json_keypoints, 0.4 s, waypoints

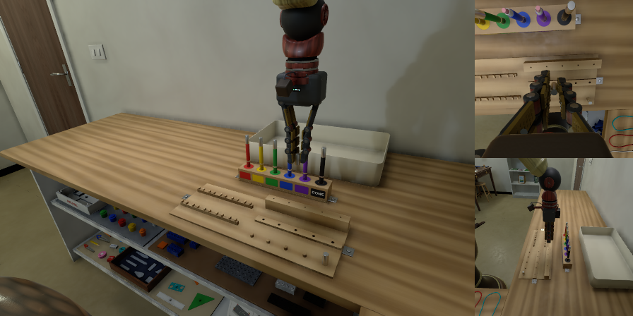R 656 -152 171, 0 0 -100, -19 -98 0, 11. Base. Camera 100 -235 436, 83 35 -44, 36 -93 -7
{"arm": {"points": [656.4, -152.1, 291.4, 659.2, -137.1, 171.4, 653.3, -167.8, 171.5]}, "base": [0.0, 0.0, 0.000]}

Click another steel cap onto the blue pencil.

{"arm": {"points": [765.0, -117.1, 313.9, 767.6, -107.0, 193.9, 763.8, -127.1, 193.9]}, "base": [0.1, 0.0, 0.000]}
